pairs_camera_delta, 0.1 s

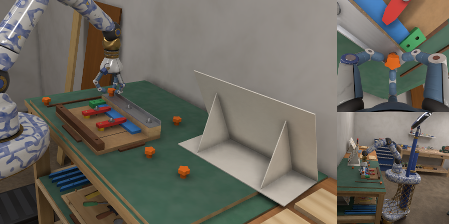R -236 -84 1429, -7 91 40, -78 -30 55, 43, tips 0 -30 132, 26 15 133, -26 14 132. Base. Camera 593, 8 -92 -39

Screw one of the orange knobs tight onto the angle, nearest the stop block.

position x=+0 y=-1 z=+0 rotation rx=+2.0 ry=-25.9 rz=-11.6 grip=-1 thumb thumb_x=+0 thumb_y=+0 thumb_z=+0 index index_x=+0 index_y=-1 index_z=+0 middle middle_x=+0 middle_y=+0 middle_z=+0 | base forward=+0 left=+0 turn_left=+0.0
